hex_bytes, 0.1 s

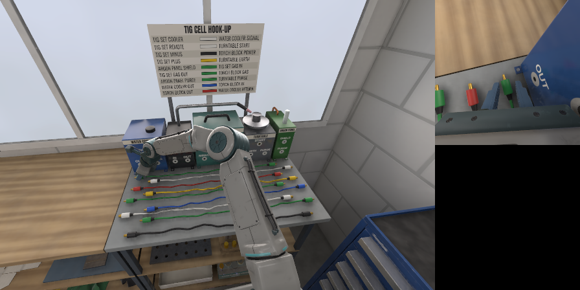R -366 625 602, -52 84 15, 7 -13 99, 31. Base. Head -11 37. Camera 653, 0 60 80, 100 0 0

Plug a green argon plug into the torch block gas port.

7F37FD8138108037E5B7B800800800800800
